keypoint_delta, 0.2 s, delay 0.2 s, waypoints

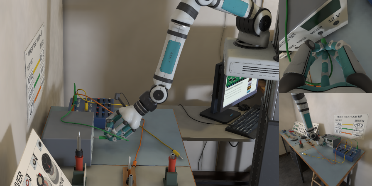R -79 797 1581, -72 68 -9, 68 73 9, 10, tips 0 -12 144, 11 -4 144, 9 9 145, -9 9 145, -11 -4 144. Camera 853, 2 36 93, 100 -5 0

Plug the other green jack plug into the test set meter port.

R488498500507508500494494498t500501500i499500499m496498498r505497498l502501499
